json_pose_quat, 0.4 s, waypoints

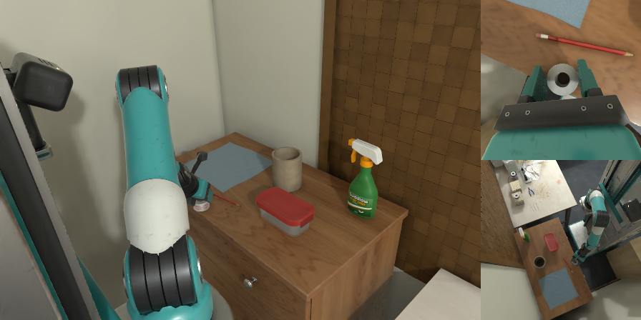R 555 308 41, 56 34 -76, 52 -85 0, 51. Camera 71 -523 698, 54 68 -50, 76 -65 -7
{"arm": {"position": [0.555, 0.308, 0.041], "rotation": [0.093, -0.902, -0.255, -0.337], "gripper": 0.051}}

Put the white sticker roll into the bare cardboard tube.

{"arm": {"position": [0.555, 0.308, 0.076], "gripper": 0.041}}
